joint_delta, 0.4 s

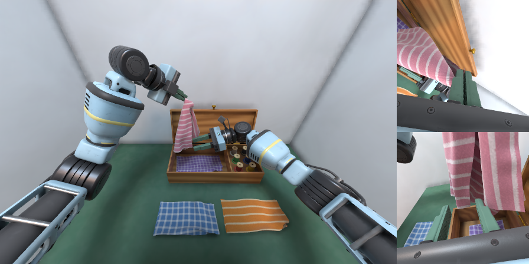R joints 77 18 -58 58 128 -66 -82, 582 10 205, -9 97 -24, 100 10 0, 44. L joints 83 9 -26 91 47 -94 93, 619 56 409, 56 -52 -65, 48 -43 76, 2. Torso joints 476. Base. Head 0 38. Camera 152 0 609, 79 0 -62, 0 -100 0

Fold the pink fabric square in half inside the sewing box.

R501479497493491513504500 L501500500500500500500498 B500500500 E499500
